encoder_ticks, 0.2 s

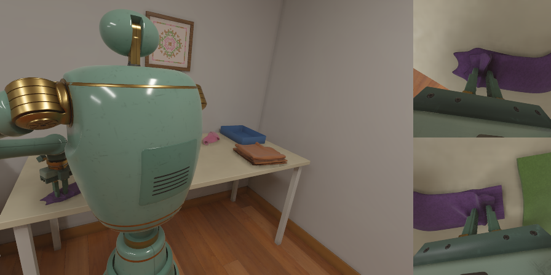R joints 60 0 -61 51 78 -105 3, 538 -34 19, -1 0 -100, 96 -29 -1, 20. L joints 58 44 -89 118 83 -97 120, 340 171 19, 1 0 -100, 24 -97 0, 19. Torso joints 360. Base. Camera -566 321 564, 64 -70 -31, -71 -70 11
2727,2047,1354,2632,2938,858,2084,20,2712,2553,1030,3392,2987,948,3417,19,360,0,0,2048

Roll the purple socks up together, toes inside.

2729,2045,1355,2623,2934,866,2076,23,2710,2559,1031,3395,2985,951,3413,23,360,0,0,2048
